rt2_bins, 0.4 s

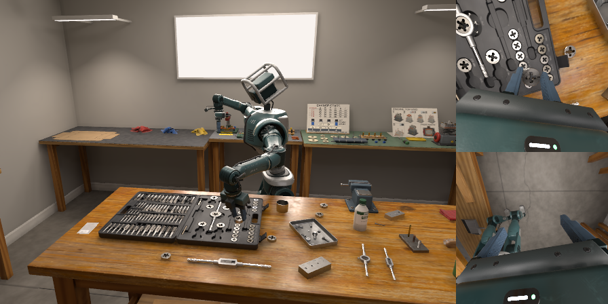R 301 -368 241, 0 1 -100, 0 -100 -1, 110. L 266 691 114, -21 -25 -95, -75 66 -1, 37. Base. Camera 397 1893 756, -7 -95 -29, -100 7 -1

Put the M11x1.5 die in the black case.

0 128 128 128 128 128 128 0 172 108 122 128 129 182 193 128 128 128
